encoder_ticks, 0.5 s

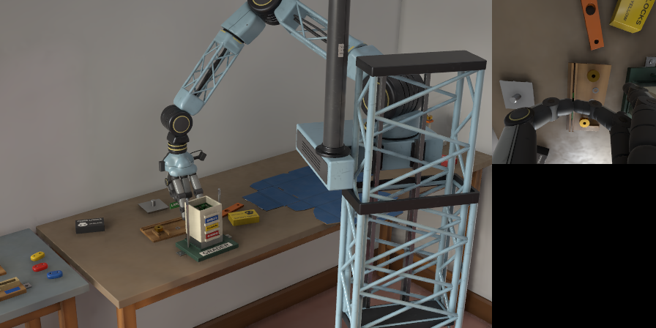R joints -28 64 38 102 -63 39 -96, 428 545 76, 1 0 -100, -94 -34 -1, 0, tips 0 -12 158, 30 95 176, 0 7 160, -30 95 176. Torso joints 629. Base. Camera -1707 788 1078, 90 -20 -38, -21 -98 0
1732,2773,2482,3205,1332,2488,951,0,0,-12,158,30,95,176,0,7,160,-30,95,176,629,0,0,2048

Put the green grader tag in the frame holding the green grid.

1760,2633,2559,3304,1408,2546,951,0,0,-5,154,30,95,176,0,-3,154,-30,96,175,629,0,0,2048
